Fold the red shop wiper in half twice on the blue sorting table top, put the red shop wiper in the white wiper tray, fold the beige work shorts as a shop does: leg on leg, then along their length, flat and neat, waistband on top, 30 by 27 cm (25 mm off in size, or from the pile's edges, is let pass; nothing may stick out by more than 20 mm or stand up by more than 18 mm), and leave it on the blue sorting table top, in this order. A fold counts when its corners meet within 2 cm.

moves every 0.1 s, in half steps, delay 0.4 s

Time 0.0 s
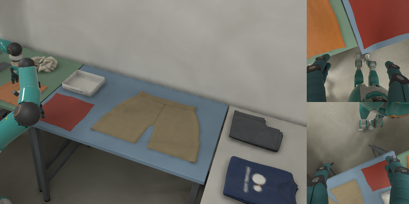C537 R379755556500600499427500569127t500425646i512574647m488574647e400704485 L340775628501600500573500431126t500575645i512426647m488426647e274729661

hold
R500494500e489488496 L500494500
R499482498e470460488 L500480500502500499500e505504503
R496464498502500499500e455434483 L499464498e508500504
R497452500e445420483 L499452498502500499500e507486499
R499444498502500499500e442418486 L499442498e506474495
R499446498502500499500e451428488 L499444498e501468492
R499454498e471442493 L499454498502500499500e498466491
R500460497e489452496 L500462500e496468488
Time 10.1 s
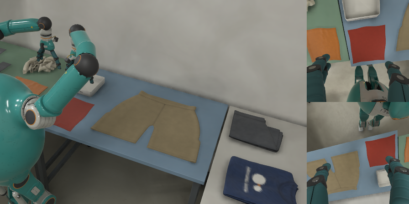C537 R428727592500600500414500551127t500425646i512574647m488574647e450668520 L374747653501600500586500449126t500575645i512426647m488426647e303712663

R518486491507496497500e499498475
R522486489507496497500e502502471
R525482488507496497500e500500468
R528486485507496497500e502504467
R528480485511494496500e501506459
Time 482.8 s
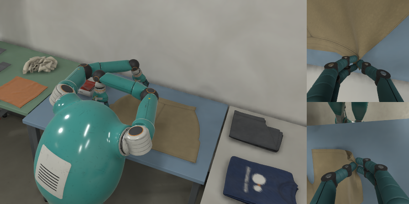C537 R454796606505599488406509533000t500489645i512502647m488503646e518743580 L511808696531589533410517540000t500506646i512491647m488493647e424757650

R520466495e521476492 L505486496505498502500
R523468493497500504500e523482493 L505488496505498502500
R523466493e524472491 L505486497505498502500
R523466493499500503500e525464488 L505488497505498502500
R523464493e526468485 L505484497507498501500
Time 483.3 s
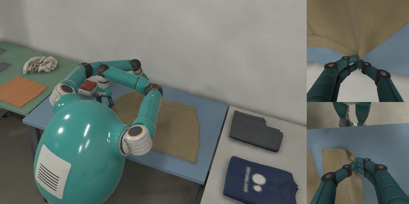C537 R459786604504599486406508532000t500489645i512502647m488503646e524734579 L513803695529588538409513539000t500506646i512491647m488493647e425755650

R526468490499500503500e527480487 L505488496506498504500
R527470492 L505488496506498504500
R527472492499500503500 L505492496505496502500
R527472492 L505490497505496502500
R529472491501502502500e529478482 L507490497504498503500
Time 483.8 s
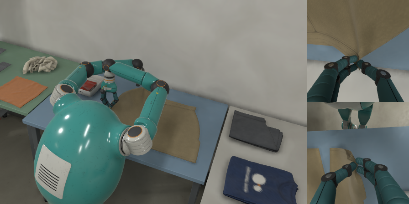C537 R466777602501599485406506532000t500489645i512502647m488503646e531727576 L514800694527586544408509538000t500506646i512491647m488493647e427753650

R531472490502502504500e533466476 L506490495504498503500
R531474490e531472477 L505490496504496505500
R529476491499500503500e528484480 L505492497504496505500
R525480493499500503500 L505494497504498503500
R523482493501500502500 L505492497503498501500
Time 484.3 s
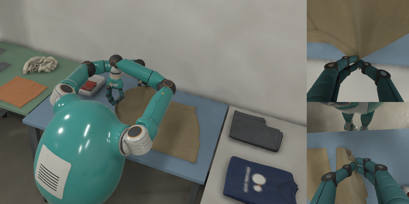C537 R473769600499599486406504533000t500489645i512502647m488503646e539721571 L516797693523584548407505536000t500506646i512491647m488493647e429752649

R521486492501500502500 L504496498503498501500
R519488493 L502496499504500503500
R514490496 L501498497
R510492498 L502498499
L502498499502498499500
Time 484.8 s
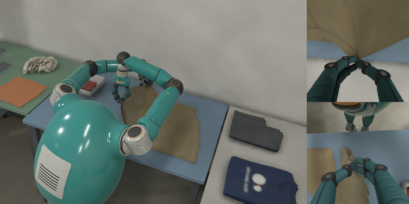C537 R481764598496599486406501533000t500489645i512502647m488503646e546719566 L517795692520583552406501534000t500506646i512491647m488493647e432751648

hold
L500500500500500500500
R500500500501500502500
hold
hold
